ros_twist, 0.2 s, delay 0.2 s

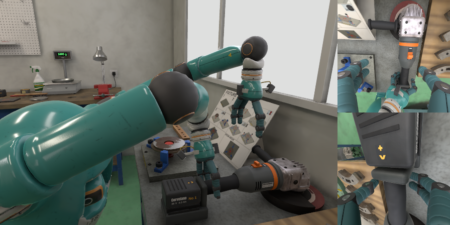R 462 64 70, 21 -39 -89, -26 86 -44, 65, tips 0 -42 145, 12 40 146, -12 41 147. L 574 178 235, 0 0 -100, 34 -94 0, 108, tips 0 63 146, 12 -62 147, -12 -62 147. Base. Camera 413 -489 455, -13 96 -26, 99 13 -1

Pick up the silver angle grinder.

right_twist: {linear: {x: -0.008, y: 0.023, z: 0.144}, angular: {x: 0.26, y: 0.12, z: 0.00}}
right_gripper: {position: 0.065}
right_thumb: {thumb_x: 0.000, thumb_y: 0.000, thumb_z: 0.000}
right_index: {index_x: 0.000, index_y: 0.000, index_z: 0.000}
right_middle: {middle_x: 0.000, middle_y: 0.000, middle_z: 0.000}
left_twist: {linear: {x: 0.000, y: 0.000, z: 0.000}, angular: {x: 0.00, y: 0.00, z: 0.00}}
left_gripper: {position: 0.108}
left_thumb: {thumb_x: 0.000, thumb_y: 0.000, thumb_z: 0.000}
left_index: {index_x: 0.000, index_y: 0.000, index_z: 0.000}
left_middle: {middle_x: 0.000, middle_y: 0.000, middle_z: 0.000}
cmd_vel: {linear: {x: 0.000, y: 0.000}, angular: {z: 0.00}}
